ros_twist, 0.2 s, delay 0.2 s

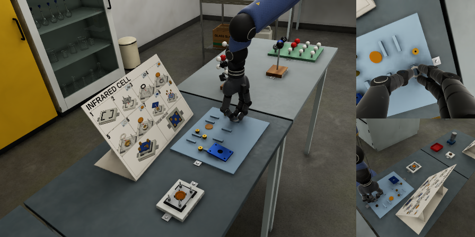R 813 -179 30, 0 0 -100, -49 -87 0, 7, tips 0 -15 176, 15 15 178, -15 14 178. Camera 491 718 684, 46 -69 -57, -86 -49 -10

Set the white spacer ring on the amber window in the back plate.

twist: {linear: {x: 0.000, y: 0.000, z: 0.000}, angular: {x: 0.00, y: 0.00, z: 0.00}}
gripper: {position: 0.000}
thumb: {thumb_x: 0.000, thumb_y: -0.022, thumb_z: 0.001}
index: {index_x: 0.000, index_y: -0.011, index_z: 0.002}
middle: {middle_x: 0.000, middle_y: 0.019, middle_z: -0.003}
